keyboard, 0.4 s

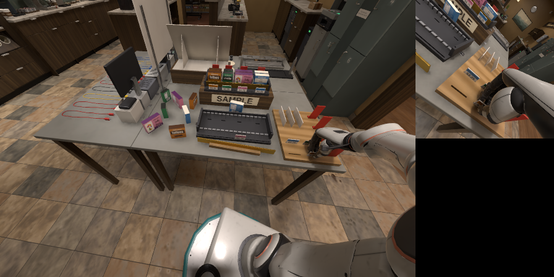R 507 552 362, 14 99 -1, 13 -1 99, 0, tips 21 56 176, 34 76 178, 9 77 177, -13 58 83, -30 58 76. Base. Camera 582, 0 77 63, 100 0 0

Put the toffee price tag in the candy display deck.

> a36 r36 w10 ring -1 1 -3 little 0 1 -2
